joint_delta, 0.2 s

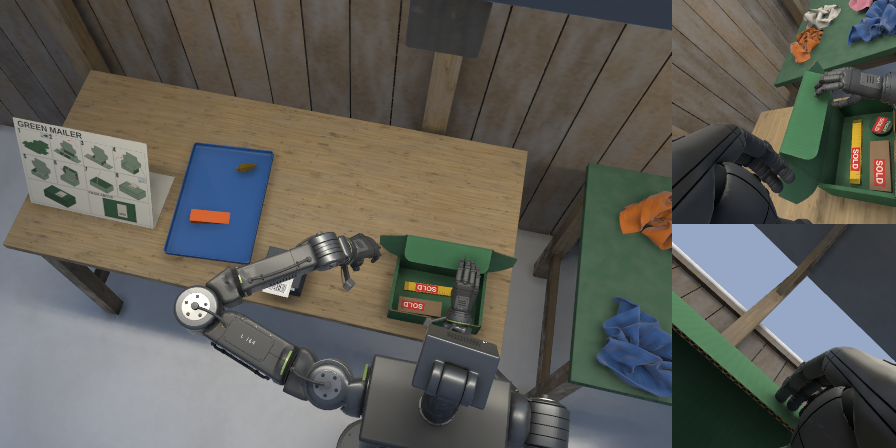R joints 7 17 -52 93 -107 -58 114, 547 -49 992, 97 -1 -26, 26 0 97, 41, tips 13 13 104, 18 66 105, 3 68 105, -10 65 102, -23 67 92. L joints 107 78 -100 136 86 -55 16, 448 199 1155, 0 0 -100, -71 70 0, 31, tips 13 -17 105, 18 -61 106, 3 -61 106, -11 -62 102, -23 -63 92. Torso joints 845. Base. Camera -125 116 2594, 42 11 -90, 20 -98 -2

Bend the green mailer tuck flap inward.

R501497502496504501500482t500500500i500494499m501493498r500501500l500500500 L500500500499500499500499t500500500l500501500 B500500500
